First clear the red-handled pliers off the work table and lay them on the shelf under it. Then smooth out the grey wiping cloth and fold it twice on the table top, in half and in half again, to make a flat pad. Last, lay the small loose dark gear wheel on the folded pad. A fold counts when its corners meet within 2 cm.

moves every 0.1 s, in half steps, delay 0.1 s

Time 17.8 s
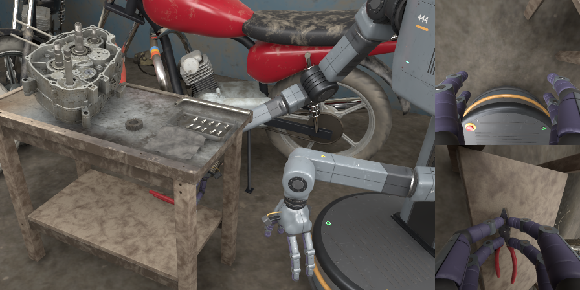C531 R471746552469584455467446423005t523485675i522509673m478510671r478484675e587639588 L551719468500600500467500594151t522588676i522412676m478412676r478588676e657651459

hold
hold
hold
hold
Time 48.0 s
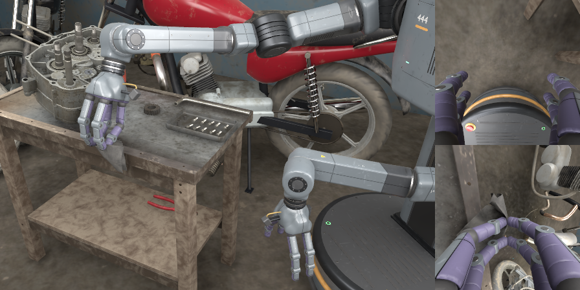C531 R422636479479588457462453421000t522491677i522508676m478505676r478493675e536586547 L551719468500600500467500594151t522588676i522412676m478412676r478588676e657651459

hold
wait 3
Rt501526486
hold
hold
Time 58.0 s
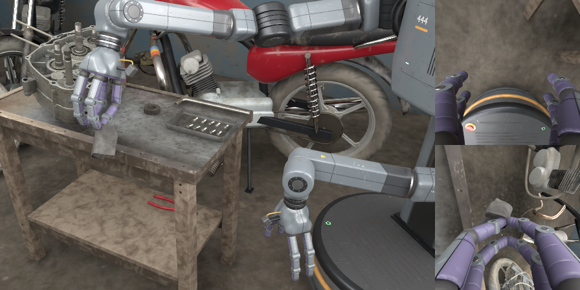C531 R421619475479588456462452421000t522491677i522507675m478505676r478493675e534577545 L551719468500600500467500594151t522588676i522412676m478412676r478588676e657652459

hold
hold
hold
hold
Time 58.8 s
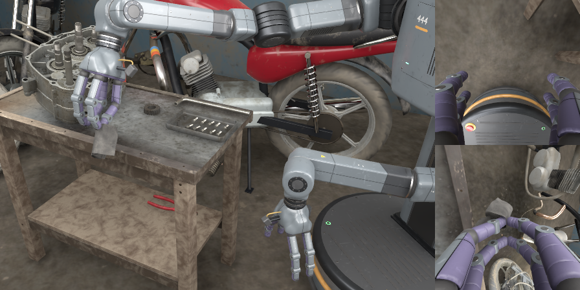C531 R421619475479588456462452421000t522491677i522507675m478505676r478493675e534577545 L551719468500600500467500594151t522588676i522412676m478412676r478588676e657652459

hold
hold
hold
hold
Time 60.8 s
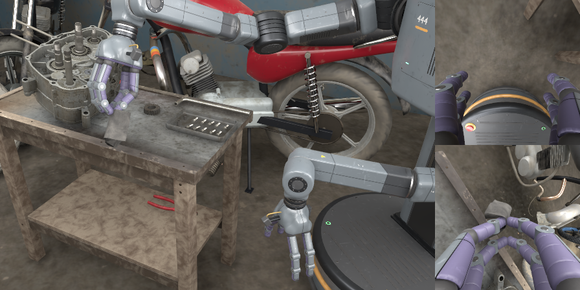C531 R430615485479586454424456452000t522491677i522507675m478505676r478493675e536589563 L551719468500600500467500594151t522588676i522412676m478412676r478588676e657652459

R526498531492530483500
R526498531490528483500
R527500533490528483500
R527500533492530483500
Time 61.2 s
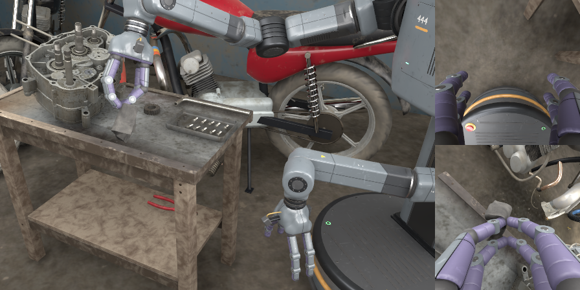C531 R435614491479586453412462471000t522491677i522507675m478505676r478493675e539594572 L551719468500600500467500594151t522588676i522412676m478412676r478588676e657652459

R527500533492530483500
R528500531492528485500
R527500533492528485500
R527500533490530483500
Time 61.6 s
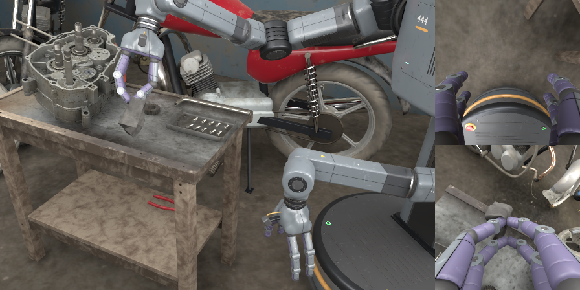C531 R442614499478585452404474498000t523491677i522507675m478505676r478493675e544599581 L551719468500600500467500594151t522588676i522412676m478412676r478588676e657652459

R527500533490530483500
R527500533492530483500
R527500533492530483500e521506536
R526500531492528483500
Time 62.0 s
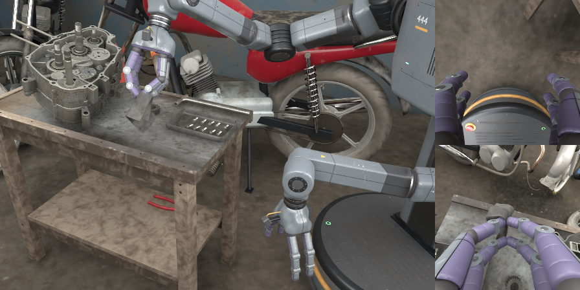C531 R448614507477584451404486523000t522491677i522507675m478505676r478493675e549603588 L551719468500600500467500594151t522588676i522412676m478412676r478588676e657652459

R524500527492524485500
R519500522494520489500
R510500513497512492500
hold
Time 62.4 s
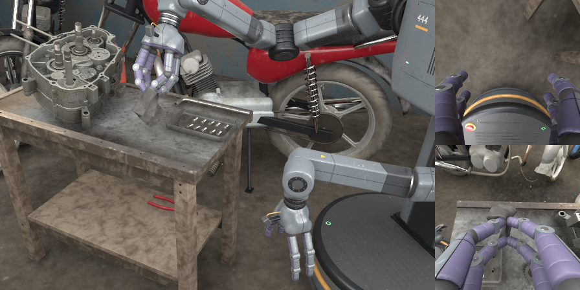C531 R452614512476584451408497540000t522491677i522507675m478505676r478493675e553605595 L551719468500600500467500594151t522588676i522412676m478412676r478588676e657652459

R500500500500500500500
hold
hold
hold
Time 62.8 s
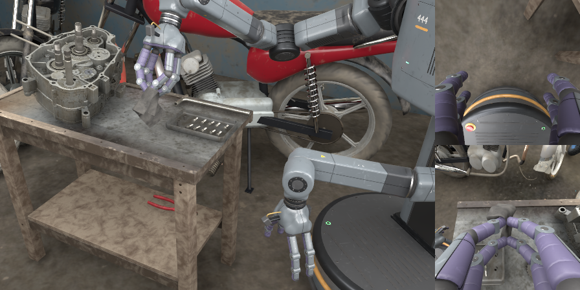C531 R453614514476584451410500543000t522490677i522507675m478505676r478493675e554605596 L551719468500600500467500594151t522588676i522412676m478412676r478588676e657652459

hold
hold
hold
hold
hold
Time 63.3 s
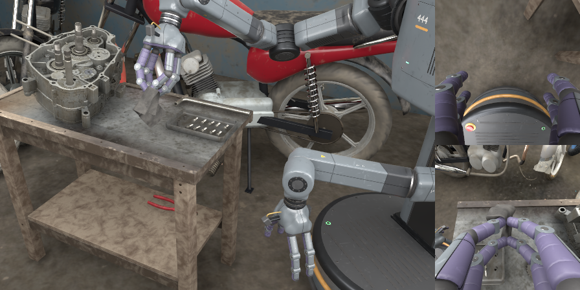C531 R453614513476584451410499543000t522491677i522507675m478505676r478493675e554605596 L551719468500600500467500594151t522588676i522412676m478412676r478588676e657652459

hold
hold
hold
hold
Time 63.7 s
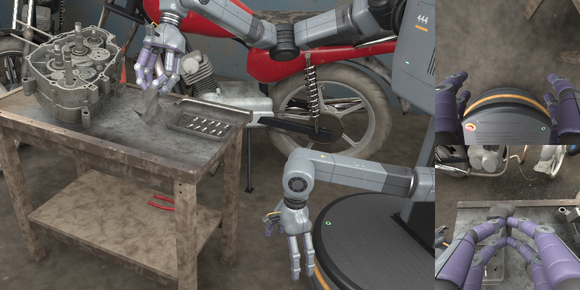C531 R453614514476584451410499543000t522491677i522507675m478505676r478493675e554605596 L551719468500600500467500594151t522588676i522412676m478412676r478588676e657652459

hold
hold
hold
hold
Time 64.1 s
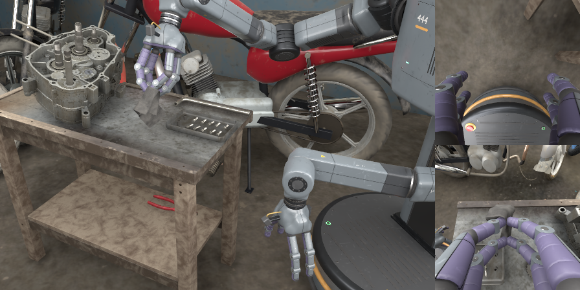C531 R453614513476584451410499543000t522491677i522507675m478505676r478493675e554605596 L551719468500600500467500594151t522588676i522412676m478412676r478588676e657652459

hold
hold
hold
hold
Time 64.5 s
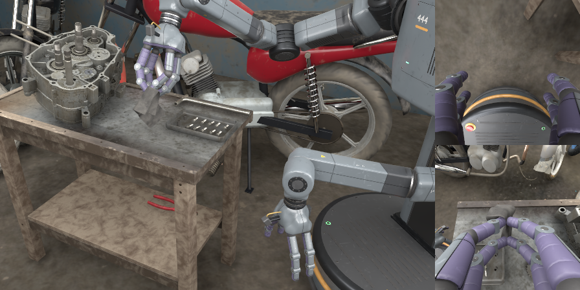C531 R453614513476584451410499543000t522491677i522507675m478505676r478493675e554605596 L551719468500600500467500594151t522588676i522412676m478412676r478588676e657652459

hold
hold
hold
hold
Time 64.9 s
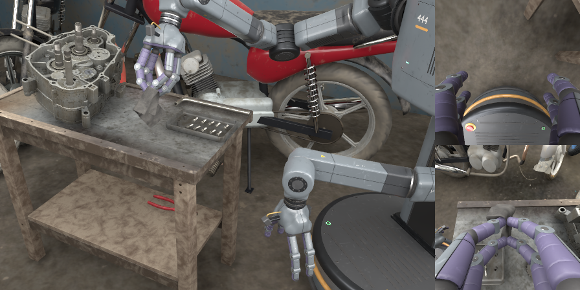C531 R453614513476584451410499543000t523491677i522507675m478505676r478493675e554605596 L551719468500600500467500594151t522588676i522412676m478412676r478588676e657652459

hold
hold
R501500496
R502500484500508500500
R500500468498516500500
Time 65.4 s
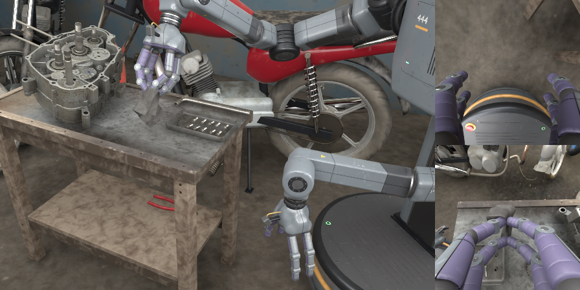C531 R453614513476584451410500544000t523490677i522507675m478505676r478493675e554605595 L551719468500600500467500594151t522588676i522412676m478412676r478588676e657652459

R502500451498522500500
R500502443500528502500
R502500439500530502500
R502500439498532502500
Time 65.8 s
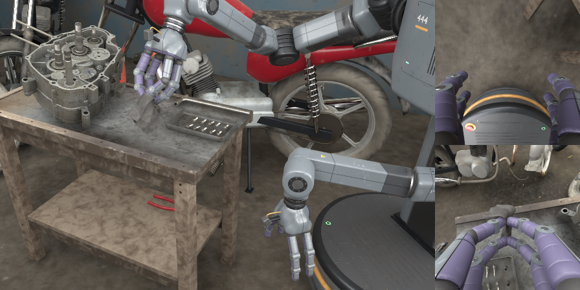C531 R453615502467583456420499559000t523491677i522507675m478505676r478493675e553607591 L551719468500600500467500594151t522588676i522412676m478412676r478588676e657652459

R502502439498532502500
R502502437500530502500
R502500437500530502500
R500500437498530502500
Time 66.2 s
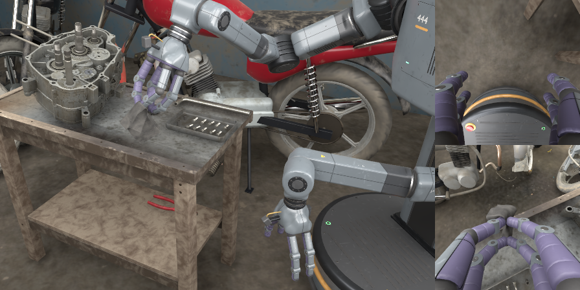C531 R453615489457583465436499577000t522491677i522507675m478505676r478493675e550610581 L551719468500600500467500594151t522588676i522412676m478412676r478588676e657652459

R500504437498530502500
R500502439498530502500
R502506443500528502500e489496445
R503510447500526502500
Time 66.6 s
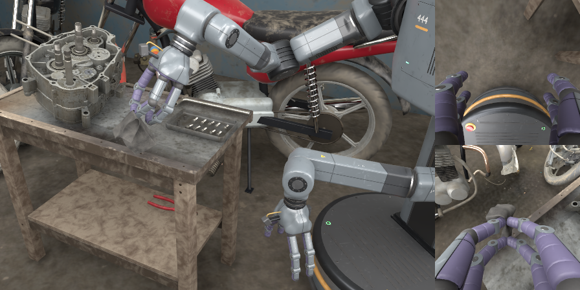C531 R453615475449582475455500589000t522491677i522507675m478505676r478493675e547611568 L551719468500600500467500594151t522588676i522412676m478412676r478588676e657652459

R502518453498524500500
R503526459498520500500
R502532467500516502500
R503536475500514500500
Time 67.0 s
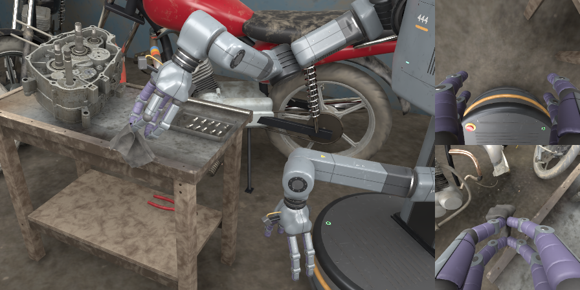C531 R453619467446582483470500595000t522491677i522507675m478505676r478493675e546611557 L551719468500600500467500594151t522588676i522412676m478412676r478588676e657651459

R502538486500514498500
R501534496499512494500
R497528510497510490500
R497526523496510488500e501502504
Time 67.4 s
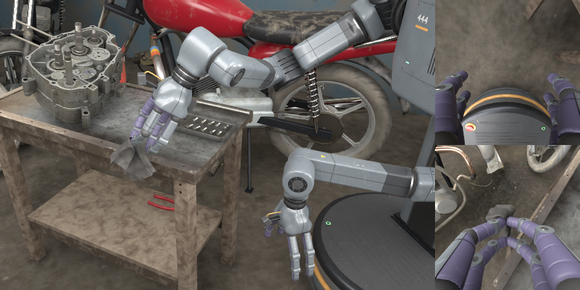C531 R453628464446584488481501598000t522491677i522507675m478505676r478493675e548613552 L551719468500600500467500594151t522588676i522412676m478412676r478588676e657651459

R494522533496510484500e497498508
R495520539495510480500e497496508
R494518543495510480500
R492516543493510481500
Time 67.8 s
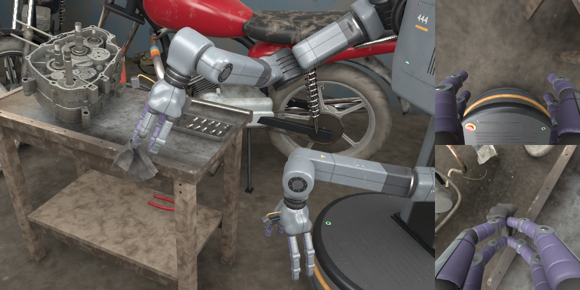C531 R452633471456589489489506599000t522491677i522507675m478505676r478493675e548613553 L551719468500600500467500594151t522588676i522412676m478412676r478588676e657651459

R492514545491512481500
R492510545492514483500
R492508547490516483500
R492506545488516483500
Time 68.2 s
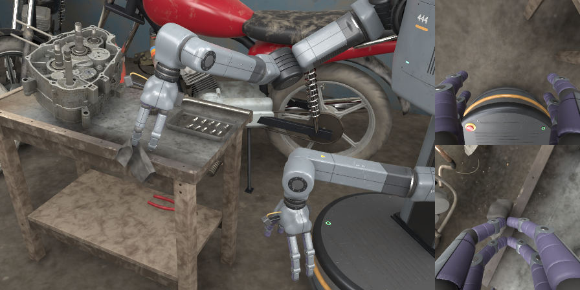C531 R451636481468594487500514599000t523491677i522507675m478505676r478493675e548614556 L551719468500600500467500594151t522588676i522412676m478412676r478588676e657651459

R490504548488516483500
R490504548486516486500
R492506545486516488500e503504524
R492506545486514488500
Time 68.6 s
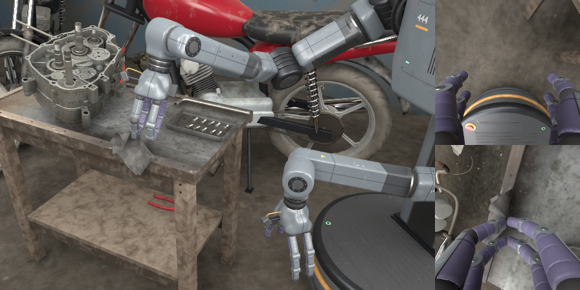C531 R449637491477595480514524596000t523491677i522507675m478505676r478493675e549615559 L551719468500600500467500594151t522588676i522412676m478412676r478588676e657651459

R492504545487512492500
R494506543487510494500
R494508543487510496500
R492506543488510498500
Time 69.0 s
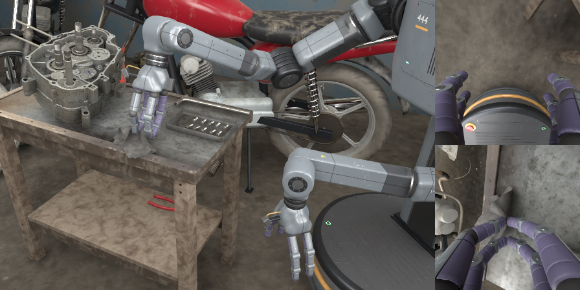C531 R448639501481594472524532591000t523491677i522507675m478505676r478493675e550616564 L551719468500600500467500594151t522588676i522412676m478412676r478588676e657652459

R494506543488510498500
R494506543486510498500
R494508543486510498500
R493506541488510498500
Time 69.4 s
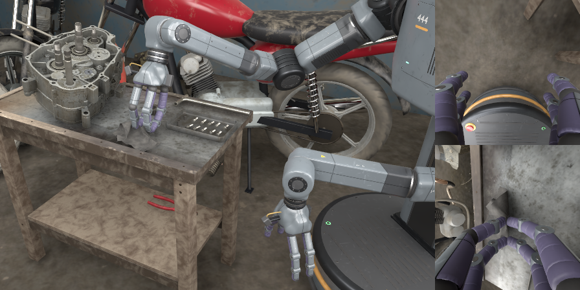C531 R446640510480591464532541585000t523491677i522507675m478505676r478493675e553619569 L551719468500600500467500594151t522588676i522412676m478412676r478588676e657652459

R493504537490508497500e509504523
R494506531492506497500
R496504519494504499500
hold
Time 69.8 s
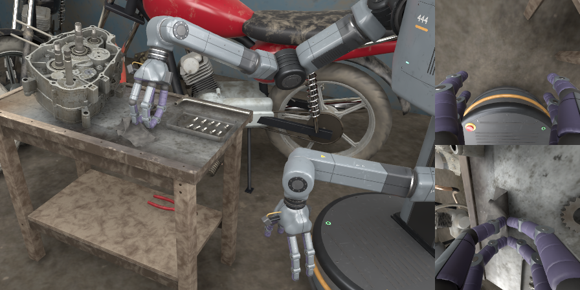C531 R445641518479588458538547580000t523490677i522507675m478505676r478493675e556621574 L551719468500600500467500594151t522588676i522412676m478412676r478588676e657652459

hold
hold
hold
hold
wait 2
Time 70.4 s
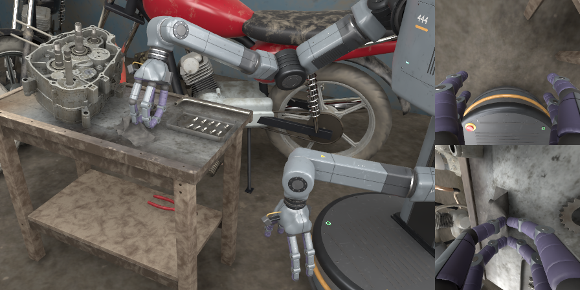C531 R445641518479588457538547580000t523490677i522507675m478505676r478493675e556621574 L551719468500600500467500594151t522588676i522412676m478412676r478588676e657652459

hold
hold
hold
hold
hold
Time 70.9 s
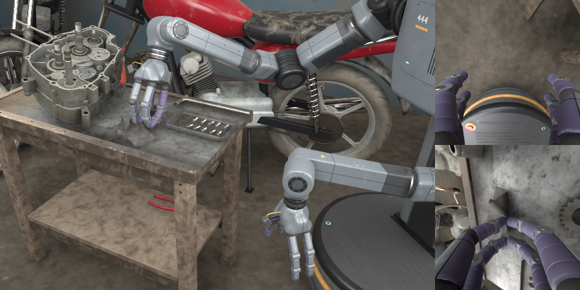C531 R445641518479588457538547580000t523491677i522507675m478505676r478493675e556621574 L551719468500600500467500594151t522588676i522412676m478412676r478588676e657652459

hold
hold
hold
hold
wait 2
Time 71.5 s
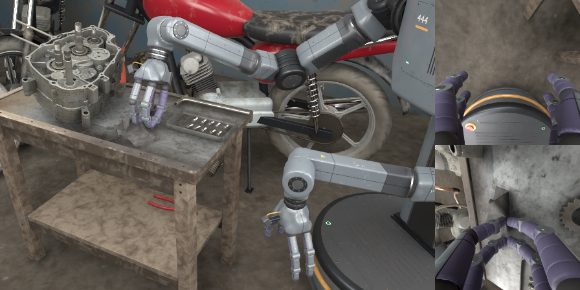C531 R445641518479588457538547580000t523490677i522507675m478505676r478493675e556621574 L551719468500600500467500594151t522588676i522412676m478412676r478588676e657652459

hold
hold
hold
hold
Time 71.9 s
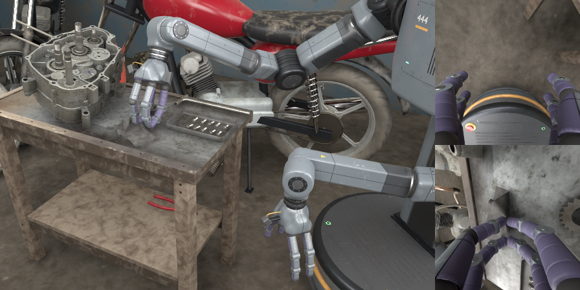C531 R445641518479588457538547580000t523491677i522507675m478505676r478493675e556621574 L551719468500600500467500594151t522588676i522412676m478412676r478588676e657652459

hold
hold
R500500500
hold
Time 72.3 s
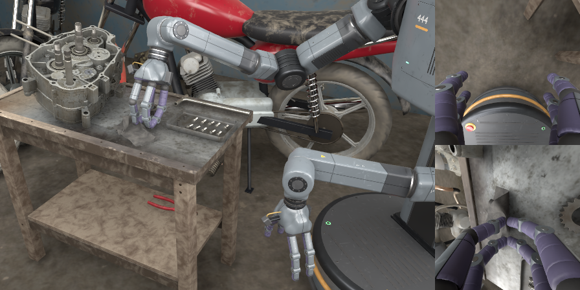C531 R445641518479588457538547580000t522491677i522507675m478505676r478493675e556621574 L551719468500600500467500594151t522588676i522412676m478412676r478588676e657652459

hold
hold
hold
hold
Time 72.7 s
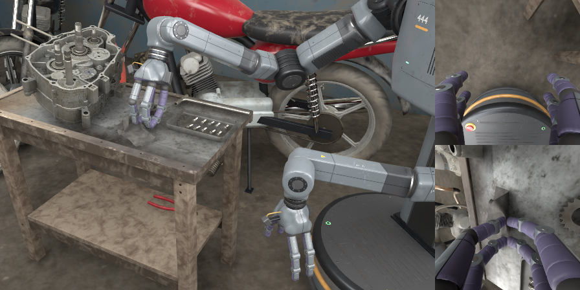C531 R445641518479588457538547580000t522491677i522507675m478505676r478493675e556621574 L551719468500600500467500594151t522588676i522412676m478412676r478588676e657652459

hold
hold
hold
hold
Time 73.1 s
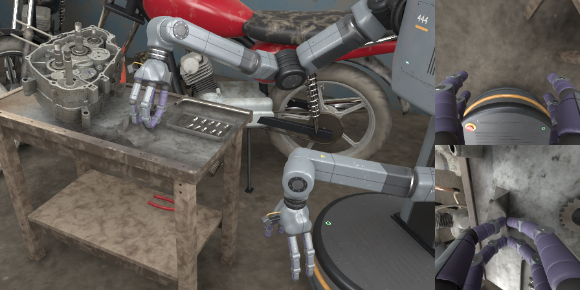C531 R445641518479588457538547580000t522491677i522507675m478505676r478493675e556621574 L551719468500600500467500594151t522588676i522412676m478412676r478588676e657652459

hold
hold
hold
hold
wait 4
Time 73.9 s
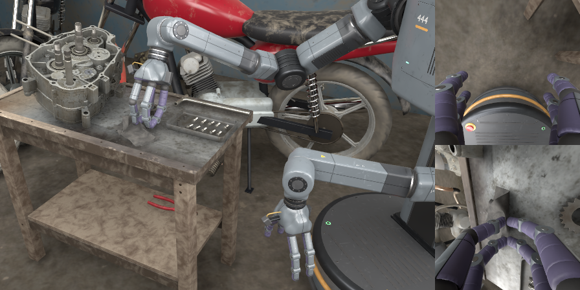C531 R445641518479588457538547580000t522491677i522507675m478505676r478493675e556621574 L551719468500600500467500594151t522588676i522412676m478412676r478588676e657652459

hold
hold
hold
hold
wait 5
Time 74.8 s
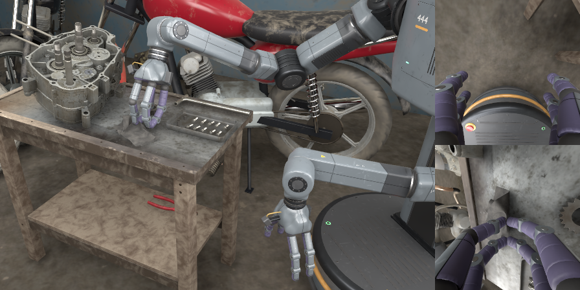C531 R445641518479588457538547580000t522490677i522507675m478505676r478493675e556621574 L551719468500600500467500594151t522588676i522412676m478412676r478588676e657652459

hold
hold
hold
hold
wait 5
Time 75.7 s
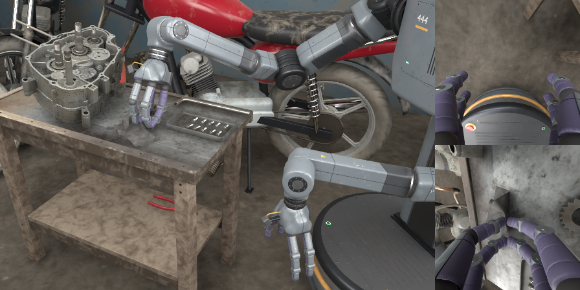C531 R445641518479588457538547580000t522491677i522507675m478505676r478493675e556621574 L551719468500600500467500594151t522588676i522412676m478412676r478588676e657652459

hold
hold
hold
hold
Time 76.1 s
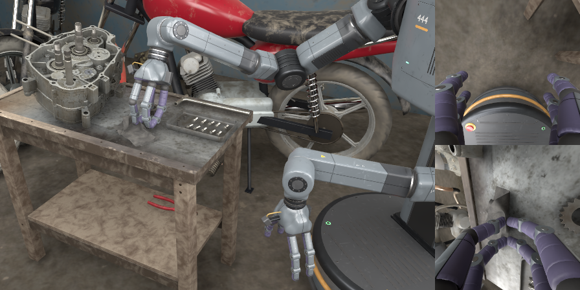C531 R445641518479588457538547580000t522491677i522507675m478505676r478493675e556621574 L551719468500600500467500594151t522588676i522412676m478412676r478588676e657652459

hold
hold
hold
hold
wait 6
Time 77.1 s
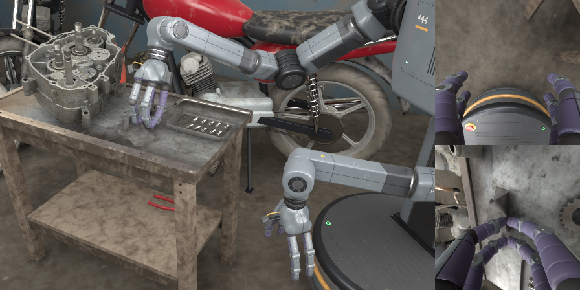C531 R445641518479588457538547580000t522491677i522507675m478505676r478493675e556621574 L551719468500600500467500594151t522588676i522412676m478412676r478588676e657652459

hold
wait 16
R499494496496512499500
R499488494492524497500
R501486492490528497500
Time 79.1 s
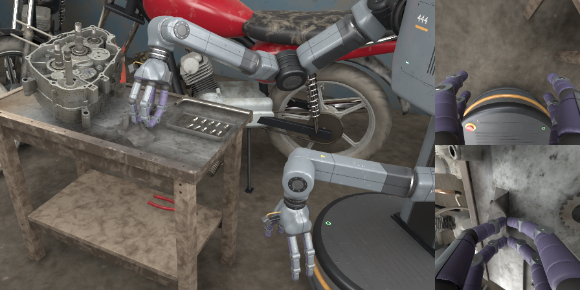C531 R444641518478588457541548577000t522490677i522507675m478505676r478493675e556622574 L551719468500600500467500594151t522588676i522412676m478412676r478588676e657652459

R499484492488530498500
R499484492488532498500
R499484490488532498500
R499484490488532498500e516522470
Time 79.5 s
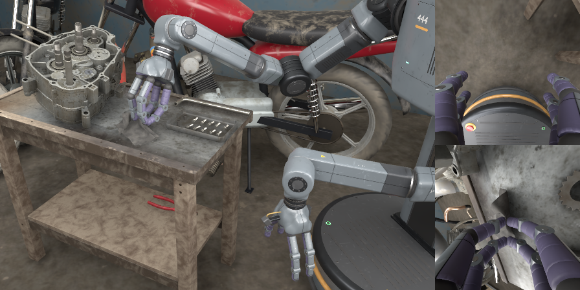C531 R444638516470584455558553561000t522491677i522507675m478505676r478493675e560626572 L551719468500600500467500594151t522588676i522412676m478412676r478588676e657652459

R499484490490530497500e520528437
R499484490490528499500e521528400
R499488492492526499500e522522392
R501496496496516499500e513510430
